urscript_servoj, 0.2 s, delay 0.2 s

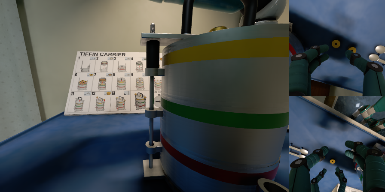R joints 127 86 -88 128 -69 85 107, 386 -222 143, 1 0 -100, -76 65 -1, 36, tips 0 -27 145, 12 26 147, -12 26 146. L joints 128 15 -89 60 -70 83 23, 501 -138 83, 0 -1 -100, 67 -74 1, 36, tips 0 27 146, 12 -26 147, -12 -26 147. Torso joints 416. Base. Head 16 11. Camera 190 26 152, 94 28 -18, 28 -96 0
servoj([2.2250, 1.5067, -1.5338, 2.2342, -1.2021, 1.4849, 1.8762]) # right
rq_move(182) # right
set_thumb([0.000, -0.027, 0.145]) # right
set_index([0.012, 0.026, 0.147]) # right
set_middle([-0.012, 0.026, 0.146]) # right
servoj([2.2299, 0.2584, -1.5548, 1.0559, -1.2302, 1.4441, 0.3976]) # left
rq_move(182) # left
set_thumb([0.000, 0.027, 0.146]) # left
set_index([0.012, -0.026, 0.147]) # left
set_middle([-0.012, -0.026, 0.147]) # left
set_torso([0.416])
set_base([0.000, 0.000, 0.0000])
set_head([0.2870, 0.1835])

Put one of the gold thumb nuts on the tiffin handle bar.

servoj([2.2230, 1.5061, -1.5341, 2.2307, -1.1990, 1.4841, 1.8740]) # right
servoj([2.1992, 0.2456, -1.5716, 1.0572, -1.2500, 1.4167, 0.4019]) # left
